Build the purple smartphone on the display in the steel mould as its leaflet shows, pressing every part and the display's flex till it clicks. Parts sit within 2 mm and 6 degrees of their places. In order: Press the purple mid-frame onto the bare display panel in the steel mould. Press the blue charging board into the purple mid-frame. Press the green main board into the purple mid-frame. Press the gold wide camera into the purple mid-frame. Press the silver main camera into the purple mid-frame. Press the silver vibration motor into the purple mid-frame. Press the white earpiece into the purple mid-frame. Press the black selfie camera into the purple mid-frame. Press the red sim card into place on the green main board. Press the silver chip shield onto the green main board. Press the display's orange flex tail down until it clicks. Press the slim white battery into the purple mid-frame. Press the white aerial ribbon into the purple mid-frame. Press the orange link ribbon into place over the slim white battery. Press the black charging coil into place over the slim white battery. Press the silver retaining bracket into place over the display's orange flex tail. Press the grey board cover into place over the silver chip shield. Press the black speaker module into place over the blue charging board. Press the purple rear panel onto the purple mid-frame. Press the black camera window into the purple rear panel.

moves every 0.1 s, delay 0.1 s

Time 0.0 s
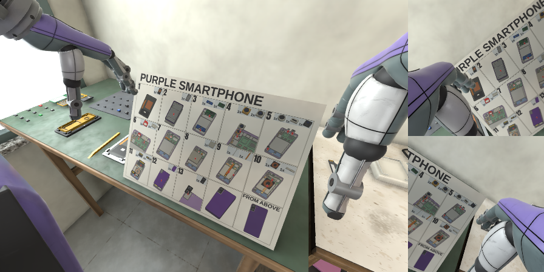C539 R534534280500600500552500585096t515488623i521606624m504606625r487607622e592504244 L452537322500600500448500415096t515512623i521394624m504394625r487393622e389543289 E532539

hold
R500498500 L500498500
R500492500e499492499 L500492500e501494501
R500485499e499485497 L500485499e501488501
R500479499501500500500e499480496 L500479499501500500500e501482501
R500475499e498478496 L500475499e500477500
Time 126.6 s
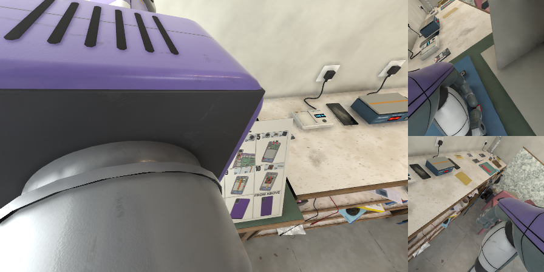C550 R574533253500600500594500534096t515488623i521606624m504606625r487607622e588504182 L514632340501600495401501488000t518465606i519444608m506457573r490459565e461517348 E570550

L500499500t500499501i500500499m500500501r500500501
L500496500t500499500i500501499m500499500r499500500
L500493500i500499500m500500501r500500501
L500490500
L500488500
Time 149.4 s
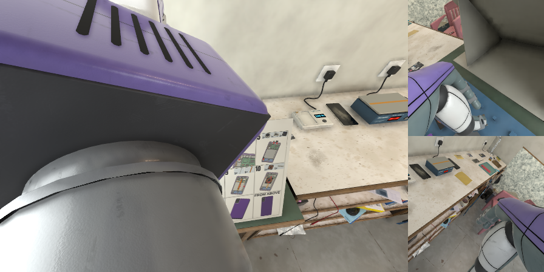C550 R574534254500600500594500534096t515488623i521606624m504606625r487607622e588505182 L485621341492597476404499529005t516468624i516439626m507456574r490460566e472504347 E570550

L501512501500502500500
L500506499
L500502499
hold
hold
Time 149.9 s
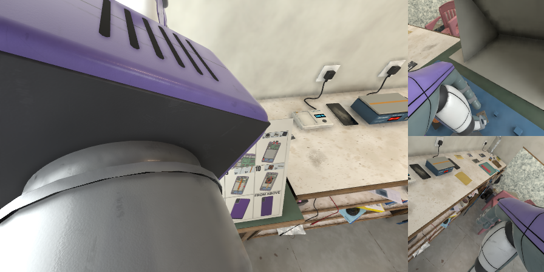C549 R575533254500600500594500534096t515488623i521606624m504606625r487607622e588504182 L488626342492597476405500532005t516468624i516439626m507456574r490460566e472509350 E570550

L500500501
L500502501
L500505501
L499506501
L500506500
L500504500
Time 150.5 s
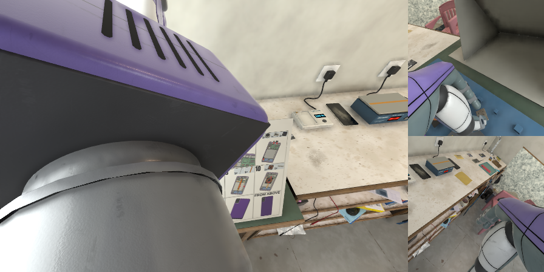C550 R574534254500600500594500534096t515488623i521606624m504606625r487607622e588505182 L487628342492597476405500532005t516468624i516439626m507456574r490460566e470512349 E570550

L500502500
L500501500
hold
hold
Lt500499501i500502500
Lt500499500i500504499
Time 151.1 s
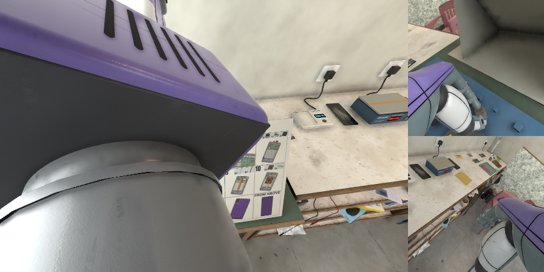C549 R575533254500600500594500534096t515488623i521606624m504606625r487607622e588504182 L488629343492597476405500532005t516468624i516439626m507456574r490460566e470512350 E570550

Lt500498500i501505499m500500498r500500498
Lt499496500i500502500m499500500r500500501
Lt499497499i500502499r500500499
Lt499500500i499500500m500500501r500500501
Lt500499500i500502500
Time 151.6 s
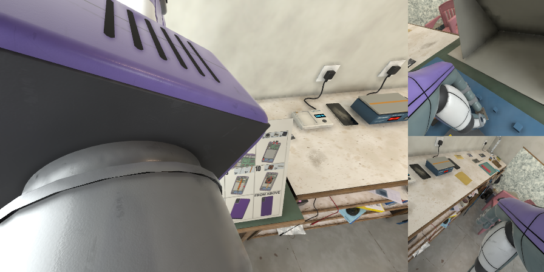C549 R575533254500600500594500534096t515488623i521606624m504606625r487607622e588504182 L488629343492597476405500532000t515464624i516443625m506456573r490460566e471512350 E570550

Lt500497500i500503500m500500499r500500499
Lm500500497r500500498
Lr500500497
hold
Lm500500498
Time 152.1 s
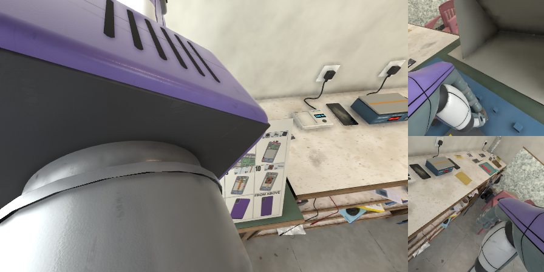C549 R575533254500600500594500534096t515488623i521606624m504606625r487607622e588504182 L488629343492597476405500532000t515464625i516444626m506456571r490460563e471512350 E570550

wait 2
L500499500
L500498500
L500495500
L500492500
L501489500
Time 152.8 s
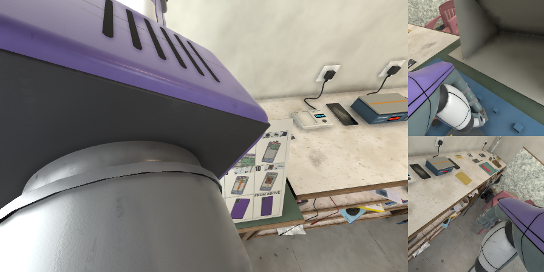C549 R575533254500600500594500534096t515488623i521606624m504606625r487607622e588504182 L488628343492597476405500532000t515464625i516444626m506456570r490460563e471511350 E570550

L500488500
L500492500
hold
hold
hold
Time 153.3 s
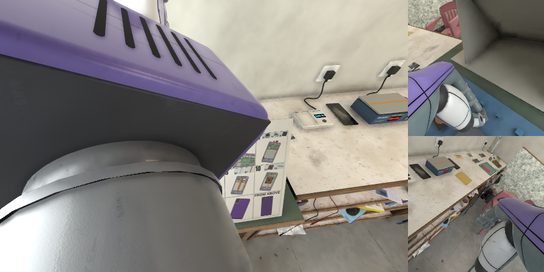C550 R574534254500600500594500534096t515488623i521606624m504606625r487607622e588505182 L487624342492597476405500532000t515464625i516444626m506456570r490460563e471508348 E570550

L497491498500498500500
L492482496500496500500
L479482489500494500500
L465488482499492500500
L459494479499491500500
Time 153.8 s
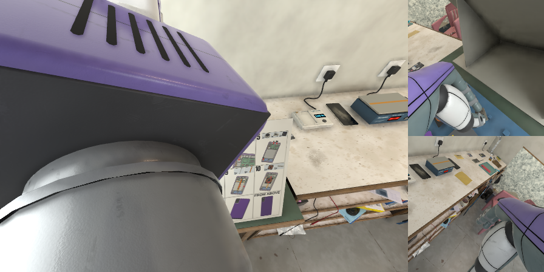C550 R574534254500600500594500534096t515488623i521606624m504606625r487607622e588505182 L480618338493597475403500525000t515464625i516444626m506456570r490460563e471502346 E570550

L457498478500491500500
L456500477500491500500
L456501477500491500500e489514503
L457501478500492500500
L456501478500492501500
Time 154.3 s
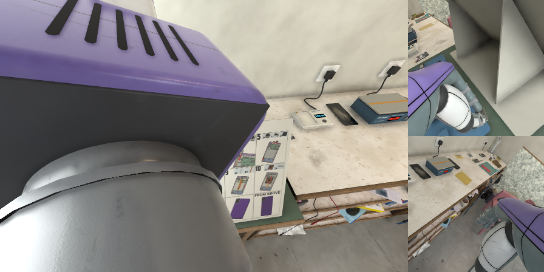C549 R575533254500600500594500534096t515488623i521606624m504606625r487607622e588504182 L458616327498597475400500508000t515464625i516444626m506456570r490460563e465504347 E570550

L457501477499491500500
L458503478499491500500
L461511480500491501500
L467518483500492501500
L481519490500494500500
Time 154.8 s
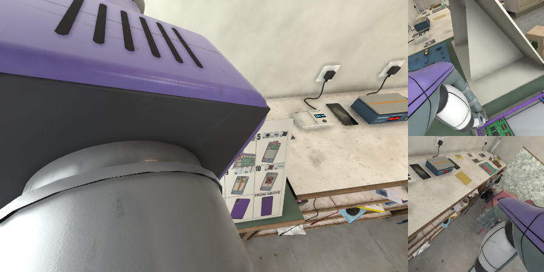C549 R575533254500600500594500534096t515488623i521606624m504606625r487607622e588504182 L435620315503597474400500491000t515464625i516444626m506456570r490460563e456520348 E570550

L494516496500496500500
L500509499
hold
hold
hold
L500502501
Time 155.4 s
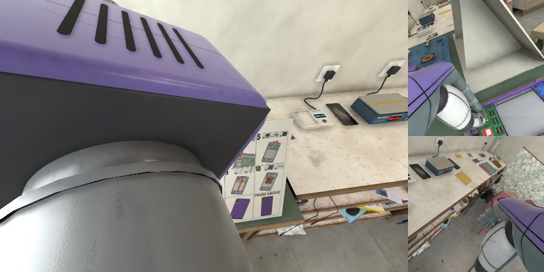C549 R575533254500600500594500534096t515488623i521606624m504606625r487607622e588504182 L432625313504597474401500486000t515464625i516444626m506456570r490460563e452529347 E570550

L501504501
L501504500
L500504500
L500503500
L500502500t501498499
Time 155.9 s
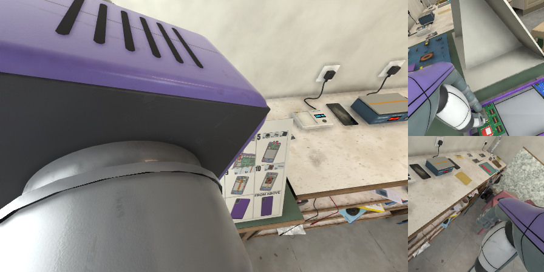C549 R575533254500600500594500534096t515488623i521606624m504606625r487607622e588504182 L432627314504597474401500486000t515464625i516444626m506456570r490460563e452530347 E570550

Lt501499499i500500499m500501501
L500501500t501501500i500498500m500500502r500500502
Lt500502500i499496500m500500502r500500503
Lm500500502r500500503
Lm500500502
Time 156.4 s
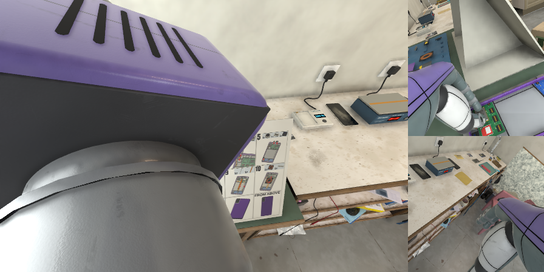C549 R575533254500600500594500534096t515488623i521606624m504606625r487607622e588504182 L432627314504597474401500486000t515465624i516443625m506456571r490460564e452531347 E570550

Lt500503501i499496501m500500502
hold
L500500500i499495501
hold
L501499500i499495501
L501498500i499495501
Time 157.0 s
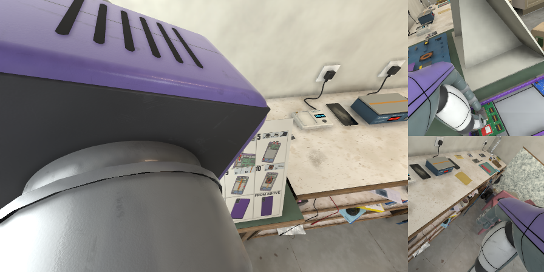C549 R575533254500600500594500534096t515488623i521606624m504606625r487607622e588504182 L432627314504597474401500486003t515467625i516442625m506456574r490460566e452531347 E570550

L500497500t500500499i499494501
L500498500t500499500
hold
hold
hold
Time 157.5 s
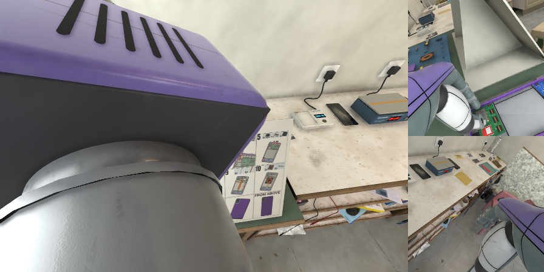C549 R575533254500600500594500534096t515488623i521606624m504606625r487607622e588504182 L432626314504597474401500486005t515467625i515439626m506456574r490460566e452530347 E570550

L499494500502500500500t500503500i499495500
L495489499505500499500t500507500i499490500
L485491497506500499500i500494500
L477495494506500498500i500498500
L475498489507500498500
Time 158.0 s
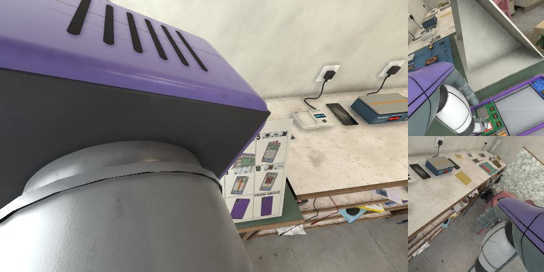C550 R574534254500600500594500534096t515488623i521606624m504606625r487607622e588505182 L427623312505598481401502486014t515473625i515431626m506456574r490460566e450531346 E570550

L480500485507500499500i500502500
L490501485506500499500
L499501489505500499500
L504501494
L506501499501500500500
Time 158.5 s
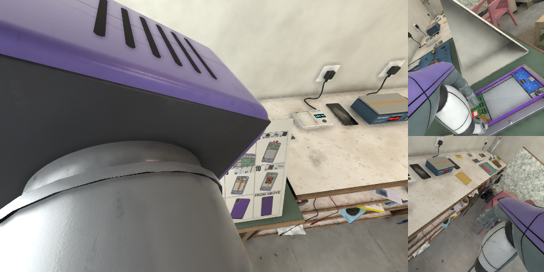C549 R575533254500600500594500534096t515488623i521606624m504606625r487607622e588504182 L422623307508599492401507487014t515473625i515432626m506456574r490460566e446541343 E570550

L508500501
L509499502
L510499502
L509501501
L508502501
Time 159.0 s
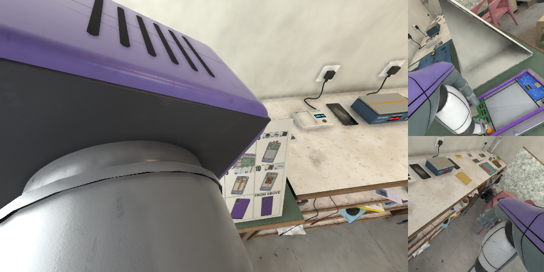C549 R575533254500600500594500534096t515488623i521606624m504606625r487607622e588504182 L426623308508599493401507487014t515474625i515433626m506456574r490460566e447538345 E570550

L508504501
L507505501
L505504501
L504504500
L503504500
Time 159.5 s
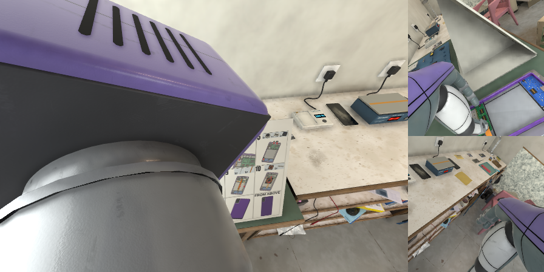C549 R575533254500600500594500534096t515488623i521606624m504606625r487607622e588504182 L430625308508599492401507487014t515474625i515433626m506456574r490460566e448537345 E570550

L502503501
L501503501
hold
hold
hold
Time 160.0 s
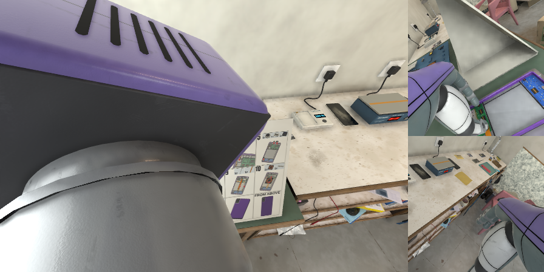C549 R575533254500600500594500534096t515488623i521606624m504606625r487607622e588504182 L431626308508599492401507487014t515474625i515433626m506456574r490460566e448537345 E570550

L503490502t500504500i500496500
L509481507t500510500i500490500
L521482519499500500500t500513500i500488500
L534489529
L539494534498500500500
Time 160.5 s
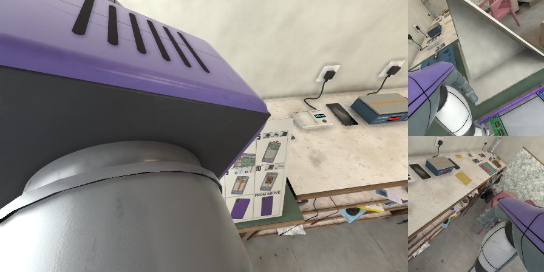C549 R575533254500600500594500534096t515488623i521606624m504606625r487607622e589504183 L437620314508599492401506486029t515484625i515422626m506456574r490460566e452528347 E570550

L541497536498500501500
L540499535
L540500535499500500500
L540500536498500500500
L541500536498500500500
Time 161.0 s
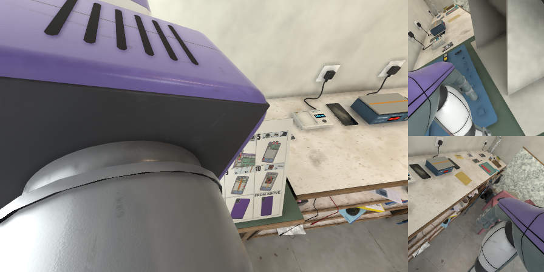C549 R575533254500600500594500534096t515488623i521606624m504606625r487607622e588504182 L460619333506599489401505487034t515487625i515420626m506456574r490460566e462509348 E570550

L542499537
L541499536499500500500
L540500535499500501500
L541500536499500501500
L541499536499500500500
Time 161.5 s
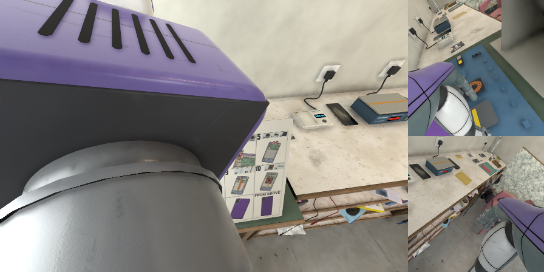C549 R575533254500600500594500534096t515488623i521606624m504606625r487607622e588504182 L482619353505599485401503487034t515487625i515420626m506456574r490460566e467503347 E570550

L540499536499500500500
L541500536499500500500
L541500536499499500500
L540500535499499500500
L540500535499500501500
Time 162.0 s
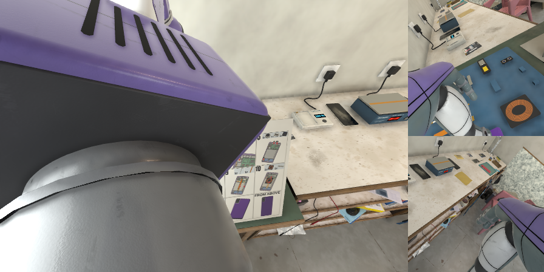C549 R575533254500600500594500534096t515488623i521606624m504606625r487607622e588504182 L505619373504598483401502487034t515487625i515420626m506456574r490460566e472507349 E570550

L541500536499500501500e523520507
Re500500500 L542500536499499500500e528525506
L539502533499499500500
L536505530499500500500
L524511520e518532501
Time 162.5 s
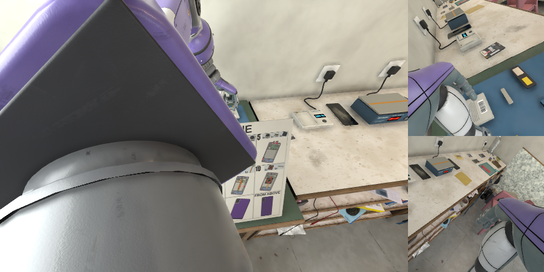C549 R575533254500600500594500534096t515488623i521606624m504606625r487607622e588504182 L527620392502598480401499487034t515487625i515420626m506456574r490460566e486519352 E570550

L511513509
L503508503
hold
hold
hold
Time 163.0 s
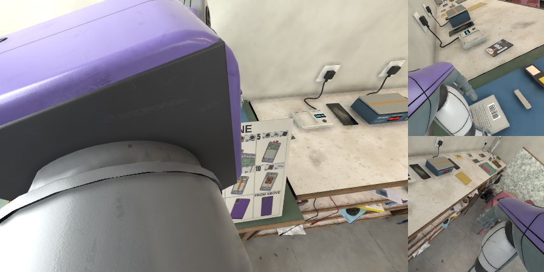C549 R575533254500600500594500534096t515488623i521606624m504606625r487607622e588504182 L531624396502598479401500487034t515487625i515420626m506456574r490460566e491529352 E570550

L501503501
L501505501
L500504500
hold
hold
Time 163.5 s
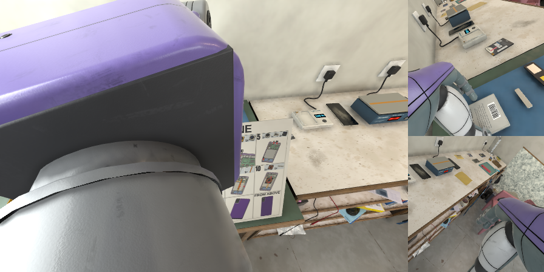C550 R574533253500600500594500534096t515488623i521606624m504606625r487607622e588505182 L530625395503598480401500486034t515487625i515420626m506456574r490460566e490531351 E570550

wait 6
R500502500 L501499500
R501505500e503507503 Le500498501
R501508500500500501500e506512505 L500500500e499498502
R500508500e506512506 L499501501e499498501
R499503500500500499500e503507506 L500500501
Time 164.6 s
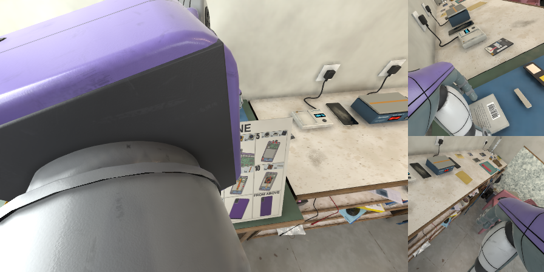C550 R575535255499600500594501534096t515488623i521606624m504606625r487607622e589506184 L531624396502598480401499487034t515487625i515420626m506456574r490460566e491529354 E570550

R499500500
hold
hold
hold
R500500500 L500500499500499500500
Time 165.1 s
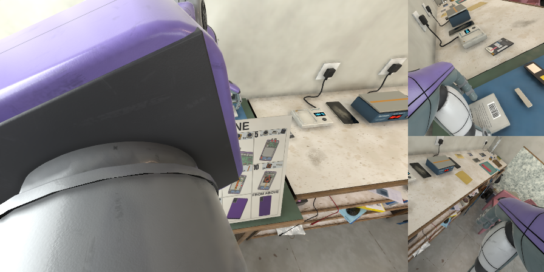C550 R573533254500600500594500534096t515488623i521606624m504606625r487607622e588506185 L529622396502598480401500487034t515487625i515420626m506456574r490460566e489527354 E570550

hold
L500502499
L500504500
L500504500
L500503500
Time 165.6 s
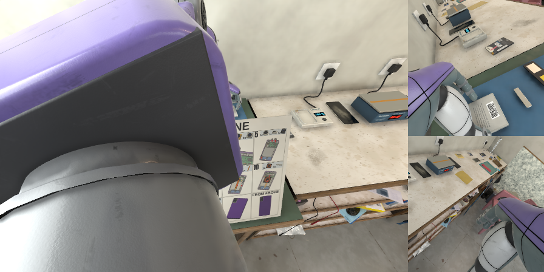C550 R573533254500600500594500534096t515488623i521606624m504606625r487607622e588506185 L529623396503598480401500486034t515487625i515420626m506456574r490460566e489527354 E570550

L500501500500500499500
hold
hold
Lt500498500i500501500
Lt500493499i500505499m500500499r500500499
Lt500496500i500503500m500500501r500500501
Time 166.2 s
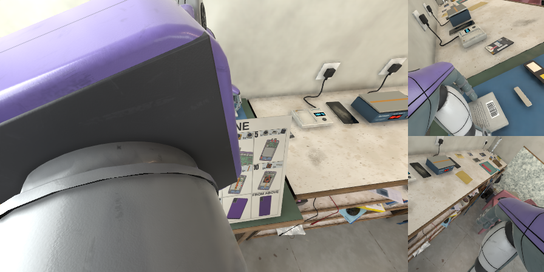C550 R573533254500600500594500534096t515488623i521606624m504606625r487607622e588506185 L529624396503598480401501486034t515487625i515420626m506456574r490460566e489528354 E570550

Lt500497500i500503500m500501500r500500501
Lt501495499i501506499m500500499r500500499
Lt501493499i501507499m500500497r500500497
Lt500499500i500501500m500500501r500501500
Lr500500501
